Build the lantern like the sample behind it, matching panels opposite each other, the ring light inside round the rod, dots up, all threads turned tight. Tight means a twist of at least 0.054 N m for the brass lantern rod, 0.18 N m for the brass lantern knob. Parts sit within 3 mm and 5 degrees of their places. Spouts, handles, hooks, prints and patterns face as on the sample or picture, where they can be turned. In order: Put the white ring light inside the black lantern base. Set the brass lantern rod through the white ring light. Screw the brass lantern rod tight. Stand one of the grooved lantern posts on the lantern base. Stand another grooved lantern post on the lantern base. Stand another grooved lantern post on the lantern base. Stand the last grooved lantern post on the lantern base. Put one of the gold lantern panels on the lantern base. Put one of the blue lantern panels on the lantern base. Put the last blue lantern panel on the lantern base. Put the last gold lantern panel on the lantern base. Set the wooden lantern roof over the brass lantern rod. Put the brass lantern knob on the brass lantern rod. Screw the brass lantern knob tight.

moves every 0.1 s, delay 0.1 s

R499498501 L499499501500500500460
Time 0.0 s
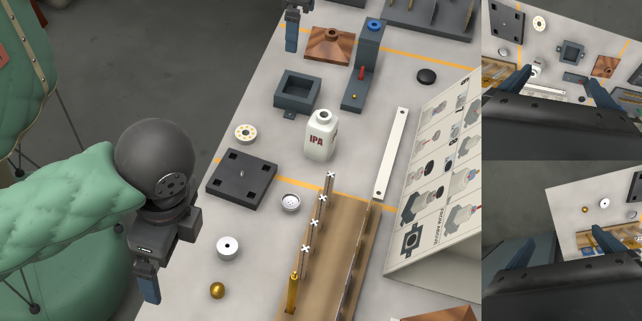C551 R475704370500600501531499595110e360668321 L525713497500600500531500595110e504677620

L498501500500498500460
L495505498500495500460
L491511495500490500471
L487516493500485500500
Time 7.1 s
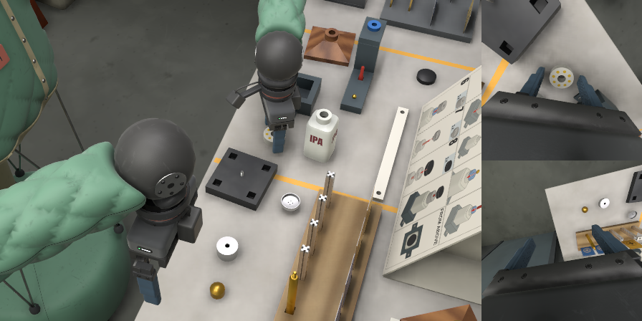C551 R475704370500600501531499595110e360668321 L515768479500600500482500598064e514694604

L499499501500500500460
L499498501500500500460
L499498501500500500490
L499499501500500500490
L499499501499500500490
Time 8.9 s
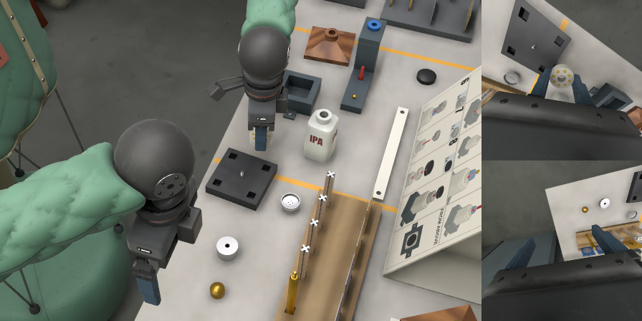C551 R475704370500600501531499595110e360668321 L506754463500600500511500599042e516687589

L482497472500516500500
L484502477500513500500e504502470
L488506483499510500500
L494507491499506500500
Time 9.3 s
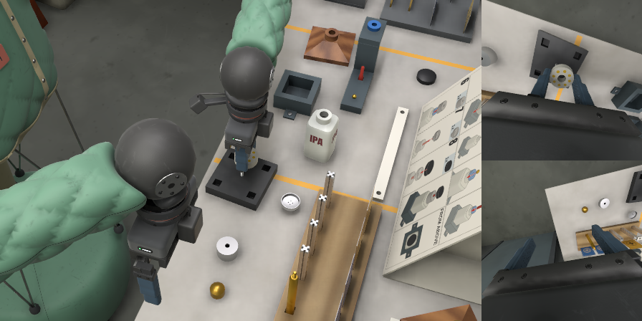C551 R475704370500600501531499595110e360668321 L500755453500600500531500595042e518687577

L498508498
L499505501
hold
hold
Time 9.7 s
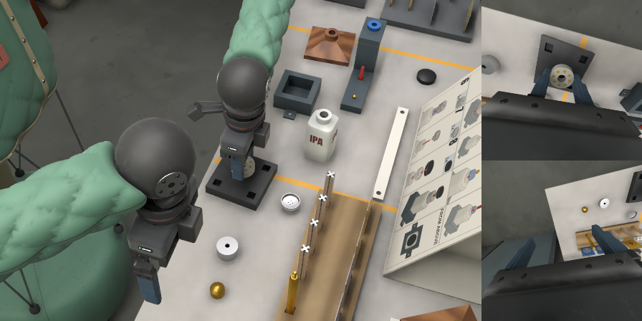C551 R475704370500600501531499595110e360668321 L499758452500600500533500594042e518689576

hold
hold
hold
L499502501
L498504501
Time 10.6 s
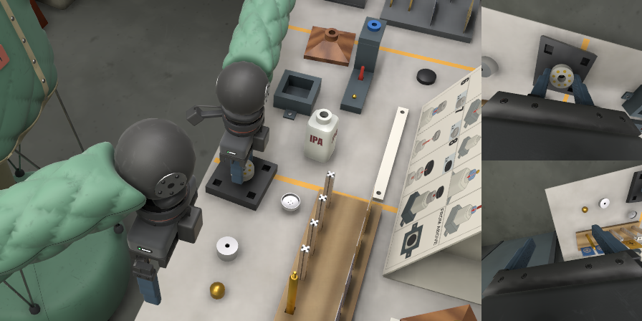C551 R475704370500600501531499595110e360668321 L499761452500600500533500594042e519691576

hold
L499500501
hold
hold
L499499501
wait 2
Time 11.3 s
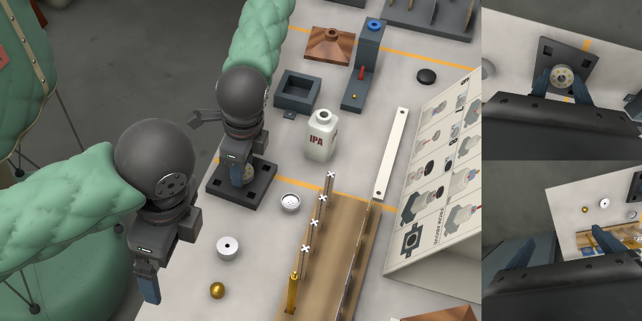C551 R475704370500600501531499595110e360668321 L499763451500600500533500594042e519692575

hold
L500499501500500500514
hold
hold
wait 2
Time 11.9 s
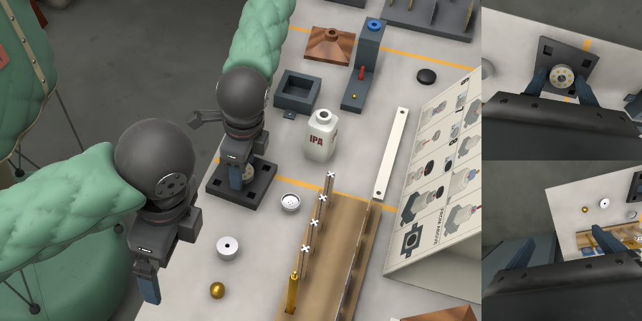C551 R475704370500600501531499595110e360668321 L499763451500600500533500594056e519692575

hold
R504501503500500500460 L499493501
R511504505500500500460 L499485502
R521509508499500500460 L501474508500499500500
R530513511499501500460 L504466516500497500500
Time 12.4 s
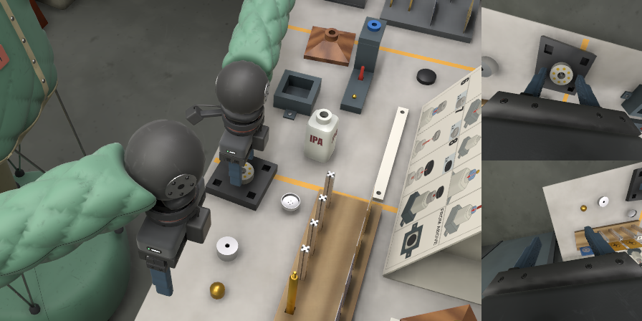C551 R480707371500600500531500595070e365667322 L499757453500600500533500595056e518689577

R538517513500501500462e541492510 L507460525500494500500
R541518514e543492512 L509461531500492500500
R542519514e545496513 L511462535500491500500
R541520513499501499500e546499514 L511464538500491500500
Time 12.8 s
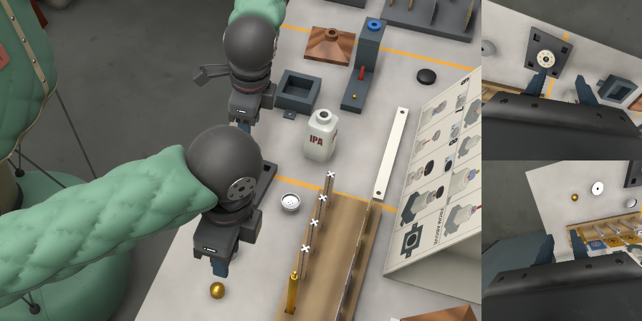C551 R498715377499600501532500595032e382663327 L504741465500600500522500598056e515681591

R540521512e545500515 L511465539500490500500
R538521512 L511467539500490500500
R533521511 L512468540500490500500e486491535
R526518509 L512468541500490500500e485491535
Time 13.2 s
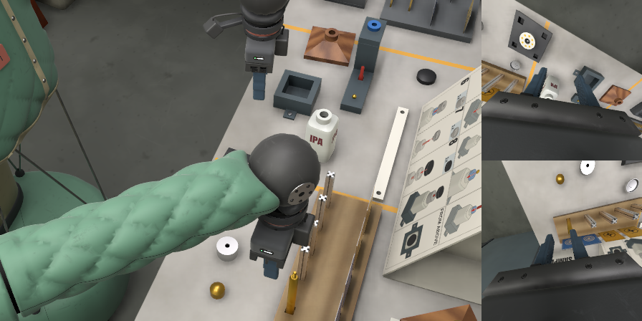C551 R515725381499600500533500594032e398664332 L509726482500600499507500600056e508676608

R514513505 L511469541500490500500e485494533
R504510502 L512469541500490500500e485497531
R499504501 L510474537501491500500e486498528
R499500501 L510479533501492500500
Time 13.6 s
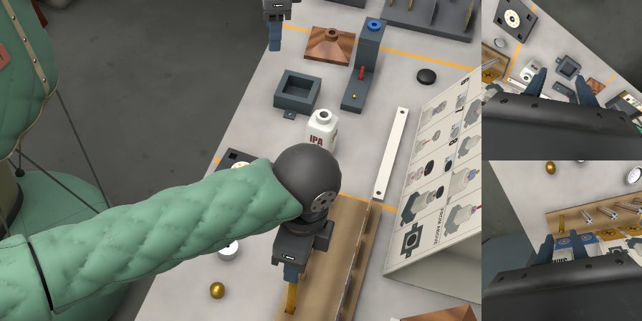C551 R519730383500600500533500594032e402665333 L514715497500600499494501600056e503673621

L507488524500494500500
R500499500500501500500 L504496515500496500500
hold
L500499502
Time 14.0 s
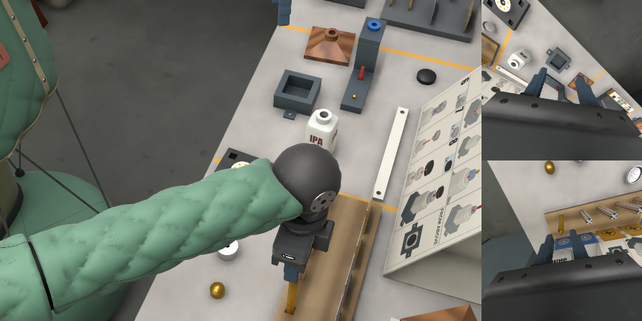C551 R519730383500600500534500594032e402665333 L517711506500600500486500599056e498673630

hold
hold
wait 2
L499499500
R498497501 L499499499
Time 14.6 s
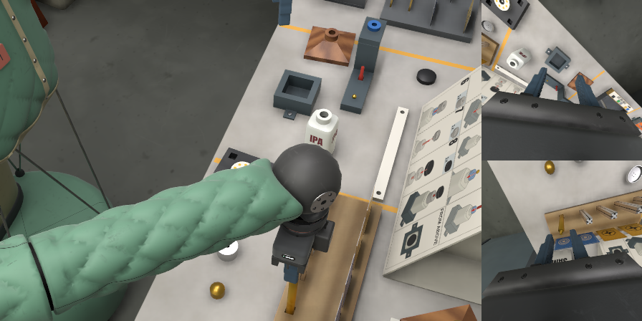C551 R519730383500600500534500594032e402665333 L517711506500600500486500599056e498673630

hold
hold
hold
R499502500 L499499501
R500507499
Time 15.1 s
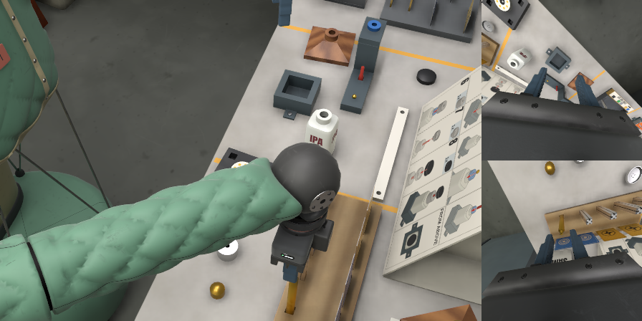C551 R519731383500600500534500594032e402665333 L517711506500600500486500599056e498673630

R500514499
R499518500
R499520500
R499519500e509509501
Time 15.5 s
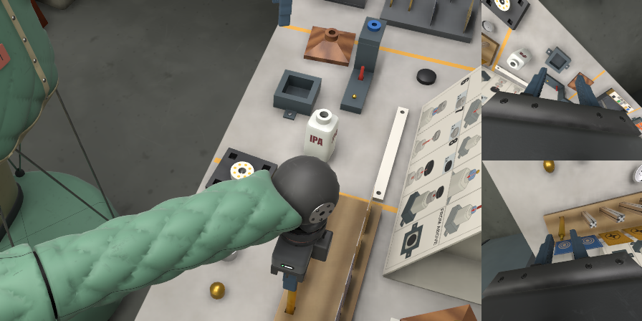C551 R519737382500600500534500594032e402668333 L517711506500600500486500599056e498673630

R499515501e508505502
R499509501
R499504501
hold
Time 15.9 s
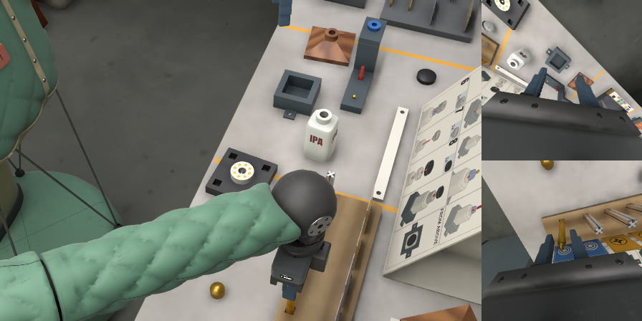C551 R519744382500600500534500594032e403670332 L517711506500600500486500599056e498673630

hold
hold
R499498500500500500468
hold
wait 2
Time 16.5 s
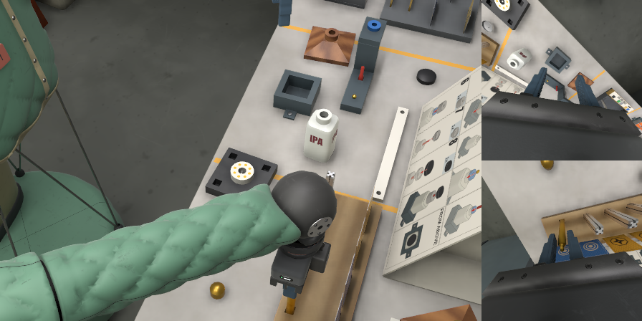C551 R519744382500600500534500594013e403670332 L517711506500600500486500599056e498673630

hold
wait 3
R499493501
R498485501
R498476503500499499500
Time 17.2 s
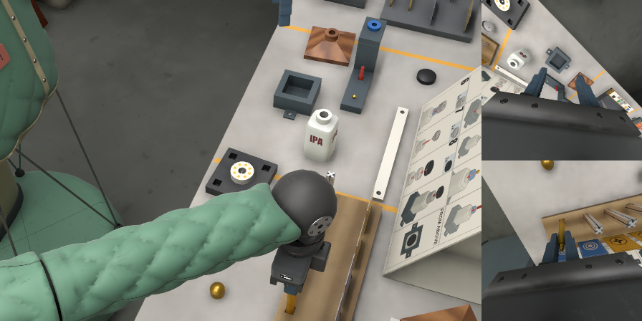C551 R519741382500600500534500594013e403669332 L517711506500600500486500599056e498673630

R497470508500498499500
R492471521499495499500e505488507
R488477534499492498500e507488508
R486485543499489497500e508492507
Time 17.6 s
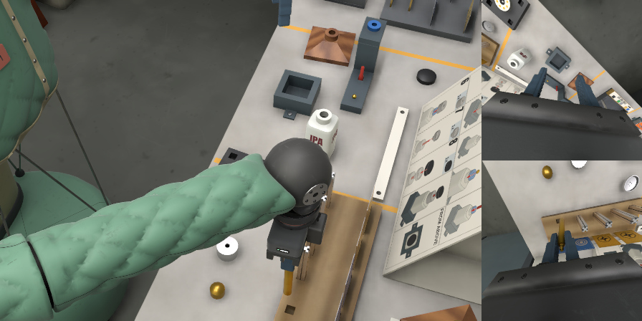C551 R516730391502600499527500596013e402664334 L517711506500600500486500599056e498673630

R484490547499488497500e511494508
R483494549500488497500e512495508
R483497548500488497500e513496508
R483499549500488497500e515496510
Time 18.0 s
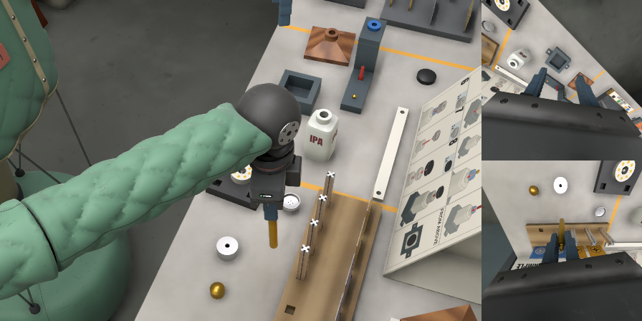C551 R510728409507600499511500599013e403661336 L517711506500600500486500599056e498673630

R483499548500488497500e517497511
R482500549501488497500e518497511
R482501548501488497500e519497512
R483502547501488497500e521498514
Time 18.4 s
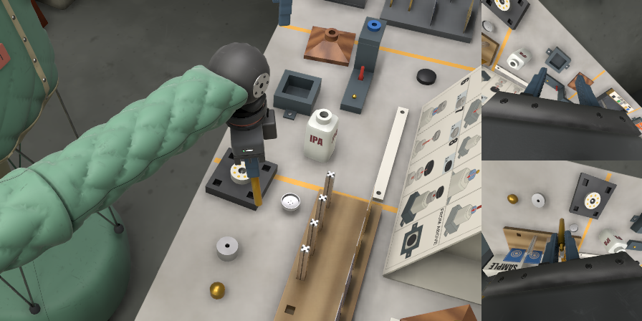C551 R502729433512599501490500600013e410657341 L517711506500600500486500599056e498673630

R484504544500489497500e521499514
R487505536501491498500e519500512
R490507527501493499500
R494508515
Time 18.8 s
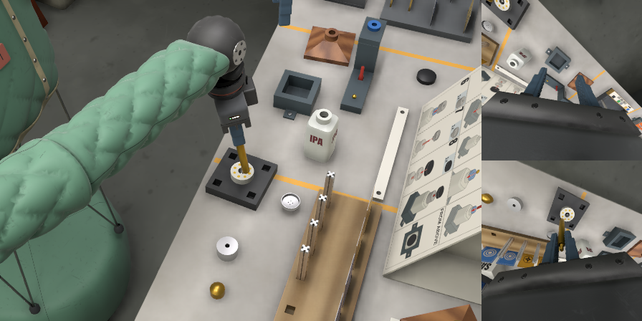C551 R497732449515599503476500597013e417656346 L517711507500600500486500599056e498673630

R497508505
R498505500
hold
hold
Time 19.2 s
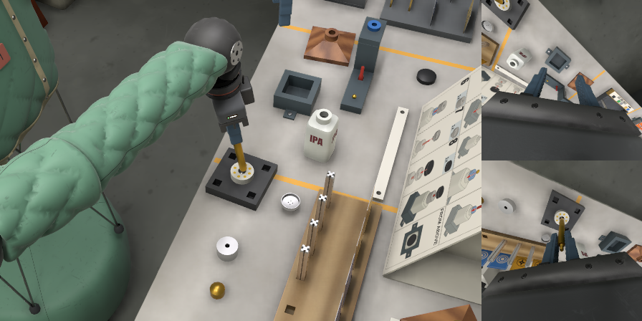C551 R496735451515599503476500597013e418657346 L517711506500600500486500599056e498673630

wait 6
R499498499
hold
R498498499500500499500
hold
hold
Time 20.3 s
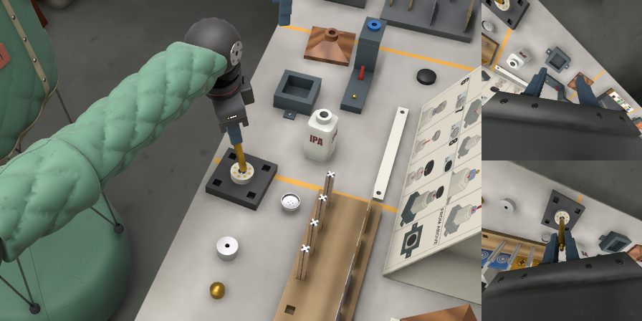C551 R496735450515599503476500597013e418657346 L517711506500600500486500599056e498673630

R499499500
R499501500
R499502501
R499502500
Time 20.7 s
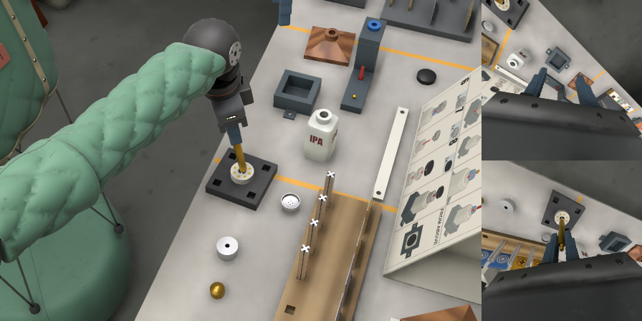C551 R496735451515599503476500597013e418658346 L517711506500600500486500599056e498673630

R499501500
R498500499
R497499499
R496499499
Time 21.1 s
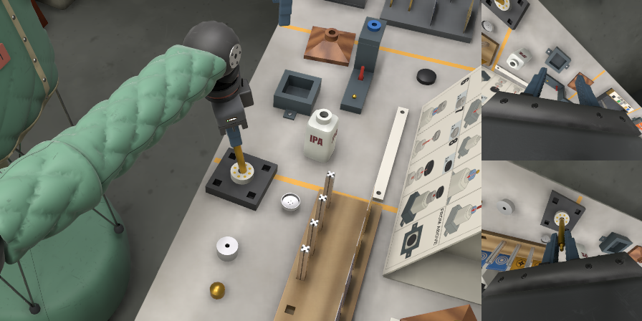C551 R496737451515599503476500597013e418658346 L517711506500600500486500599056e498673630

hold
R499498500500500502500
R502498501499500504500
R503498501499500504500
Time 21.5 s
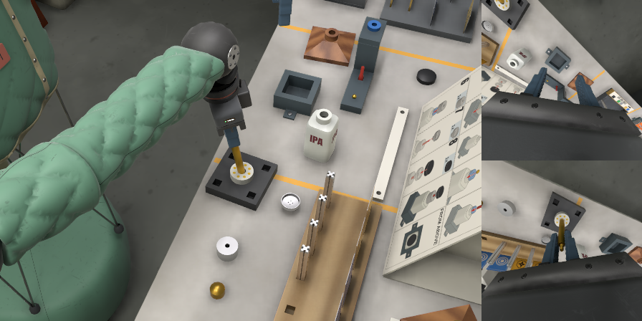C551 R495737451513599503476500597013e419658347 L517711506500600500486500599056e498673630

R503499501499500504500
R503498500499500504500
R503498501499500505500
R503498501499500505500
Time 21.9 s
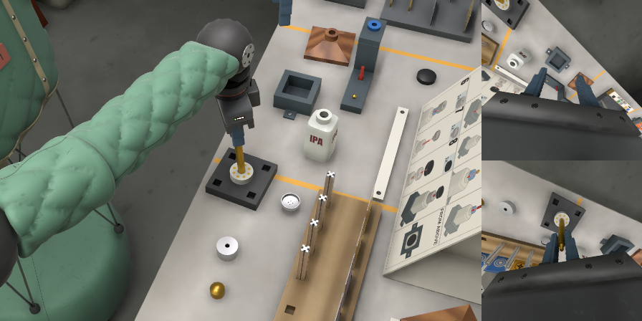C551 R497737451508600502476500597013e422658348 L517711506500600500486500599056e498673630

R503498501499500504500e511500509
R502497500499500503500
R500497500499500502500
R499498500
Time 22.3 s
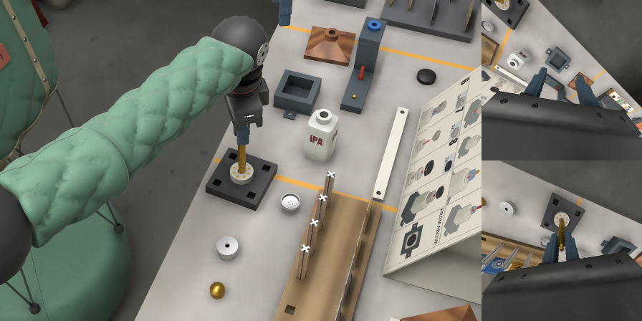C551 R499736452500600500476500597013e425657352 L517711507500600500486500599056e498673630

hold
hold
hold
R498500499
R498501499
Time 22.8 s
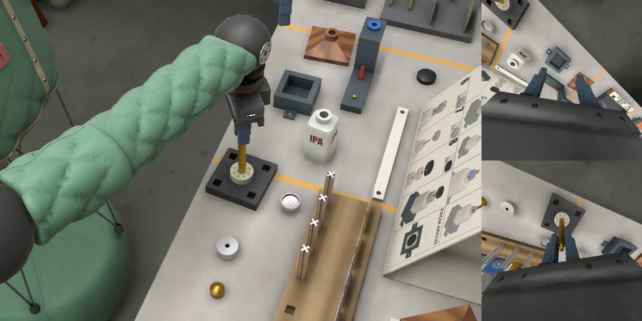C551 R499737452500600500476500597013e425657352 L517711507500600500486500599056e498673630

R498502500
R499502500
R499502500
R499502499
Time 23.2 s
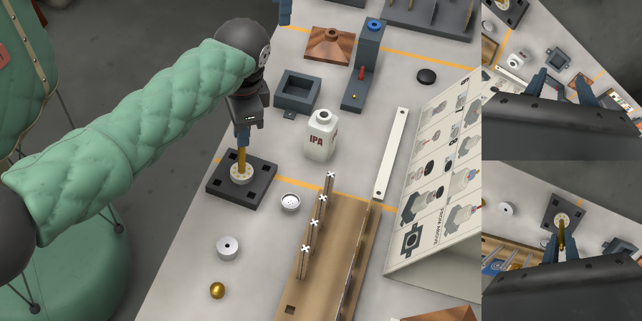C551 R499738452500600500476500597013e426658352 L517711507500600500486500599056e498673630

hold
R498498500
hold
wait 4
R498498500500504499500
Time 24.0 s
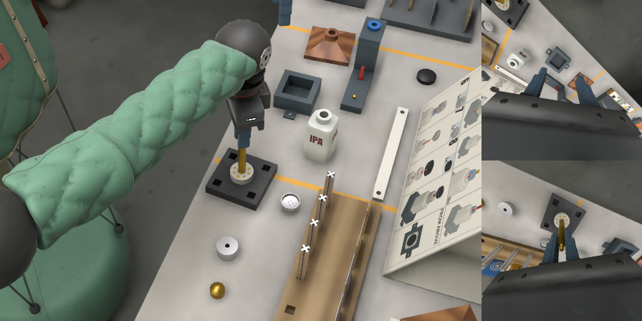C551 R499739452500600500476500597013e426658352 L517711506500600500486500599056e498673630

R498498500500510499500
R498498500500526499500e502495505
R498498500500543499500
R498498500500551499500e501486509
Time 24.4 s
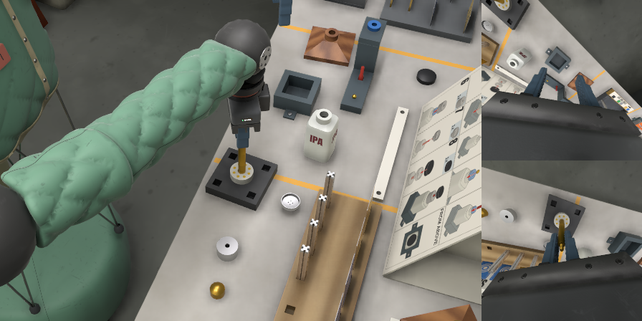C551 R499739452500600500504500600013e425655353 L517711506500600500486500599056e498674630

R498498500500552500500
R498498500500552500500e501484511
R498498500499553500500
R498498500499552500500e501483513
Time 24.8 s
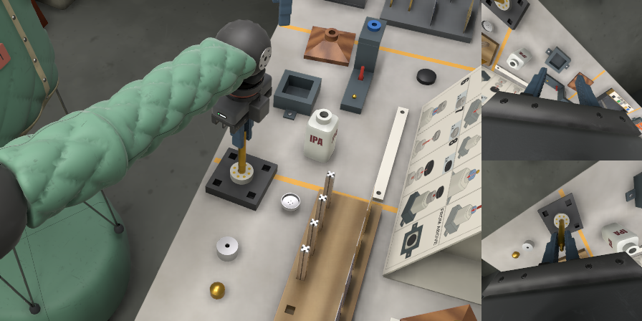C551 R499739452500600500573500568013e424647356 L517711506500600500486500599056e498673630

R498498500499552499500
R498498499499552499500e501481515
R498499499500552500500e501480516
R498499500500552500500
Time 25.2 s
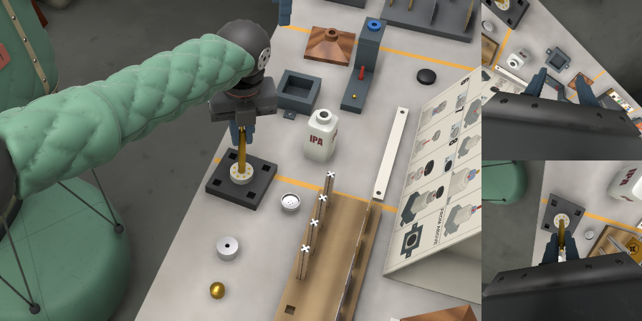C551 R499739452500600500600500497013e422638362 L517711506500600500486500599056e498673630

R498499500499551500500e501481519
R498499500499551500500
R498499499499553500500e501478523
R498499499499553500500
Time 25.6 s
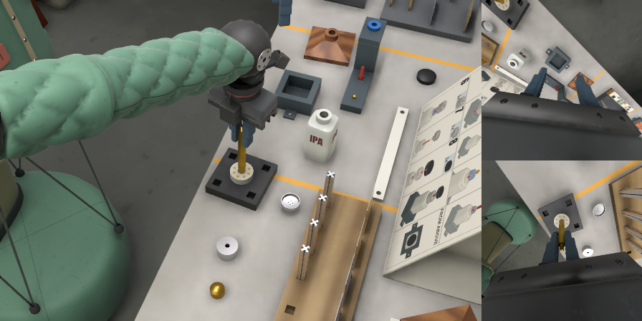C551 R499739452500600500576500435013e420631367 L517712506500600500486500599056e498674630

R498499499499552500500e501477527
R498499499499552500500
R498499499499551500500e501477532
R498499499499551500500
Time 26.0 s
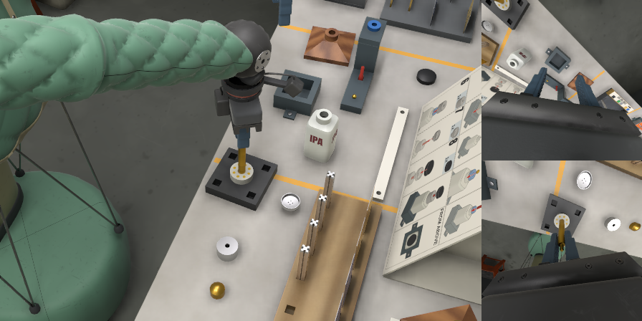C551 R499739452500600500506500400013e418619378 L517711507500600500486500599056e498674630

R498499499499552500500e502476538
R498499499499551500500
R498499499499550500500
R498499499499552500500e503484537
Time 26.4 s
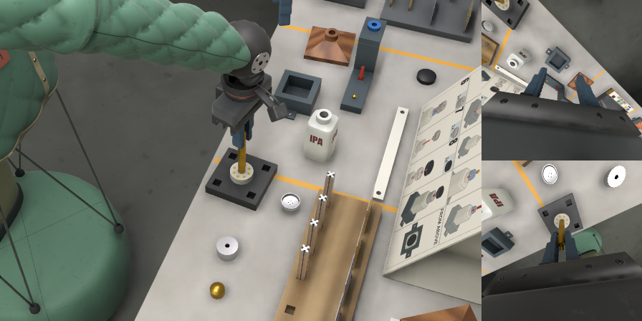C551 R499739452500600501427500431013e415605397 L517711507500600500486500599056e498673630

R498499499499551500500e505493523
R498499499499551500500e507501509
R498499498499547500500e508504503
R498499499499530500500e509504502
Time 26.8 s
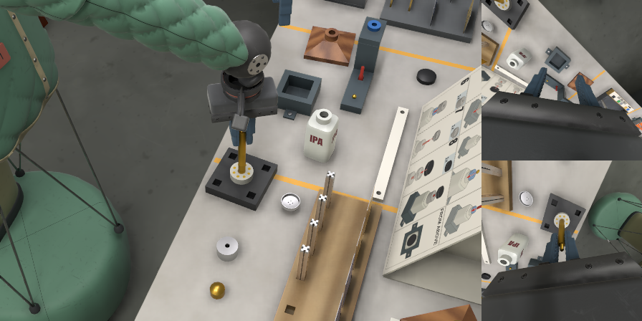C551 R499739452500600501400500492013e414602402 L517711507500600500486500599056e498673630

R498499499499510500500
hold
hold
R499498499500500500500
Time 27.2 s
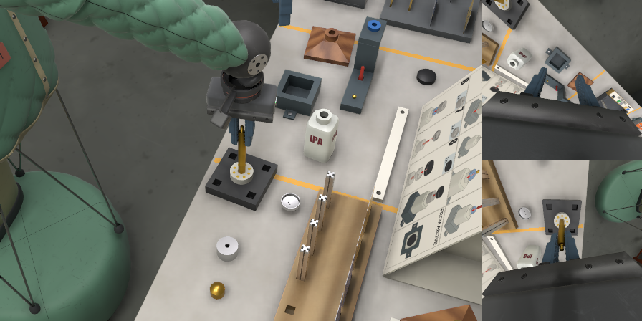C551 R499739452500600501402500519013e414602402 L517711507500600500486500599056e498673630

hold
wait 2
R498499499499496500510e509509493
R498500499499489500500e511516481
R498500499500475500500e513525467
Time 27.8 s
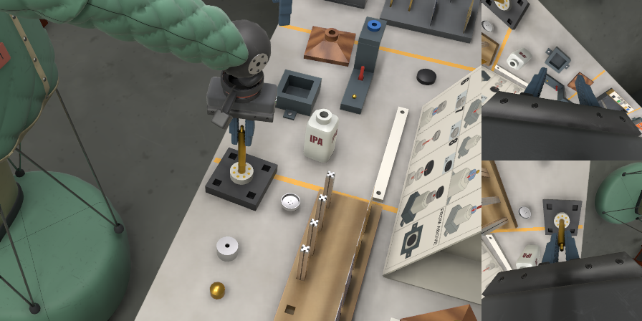C551 R499739452500600500401500512014e414604398 L517711507500600500486500599056e498673630

R498500499500462500500
R499499499500455500500
R499498500500450500500
R499498500500448500500
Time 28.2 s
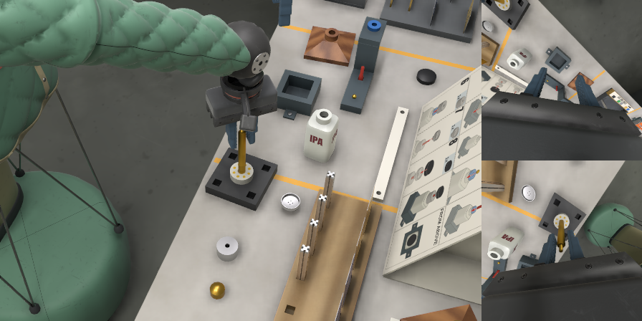C551 R499739451500600500414500449023e417615383 L517711506500600500486500599056e498673630

R499499500500447500500
R499499500500449500500
R499499500500449500500e512529478
R499499500500448500500
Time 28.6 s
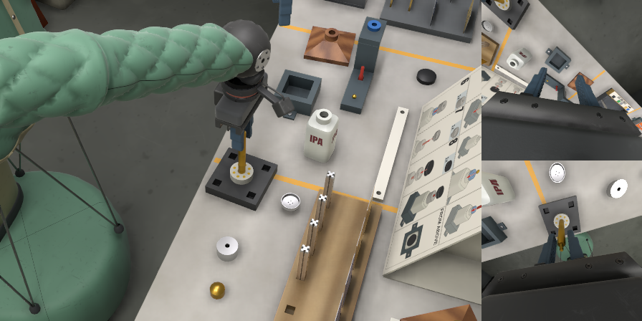C551 R499739451500600500467500406023e419625372 L517711506500600500486500599056e498673630

R498499500500449500500
R498499499500449501500e510528483
R499498499500449501500
R499498500500449500500e509526487
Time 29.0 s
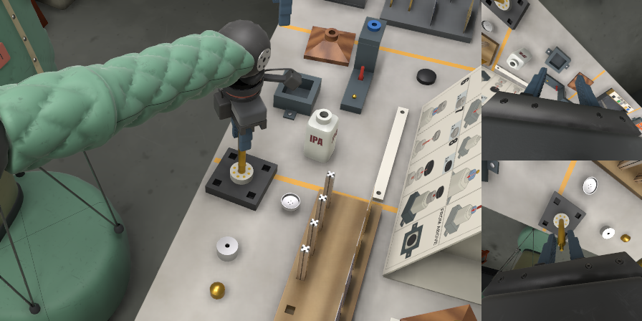C551 R499739452500600500551500414023e422638362 L517711506500600500486500599056e498673630

R499499500500448500500
R499499500500449500500e509525489
R499499499500448500500
R498499499500448500500e508523491
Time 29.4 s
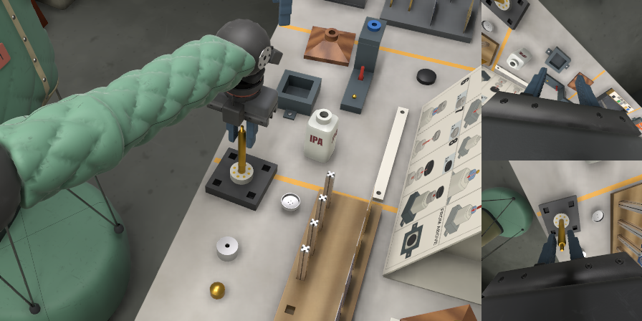C551 R499739452500600499597500477023e424647356 L517711507500600500486500599056e498673630

R498499499500449501500
R499499500500448501500e508521494
R499499500500447500500
R499498500500448500500e507520494
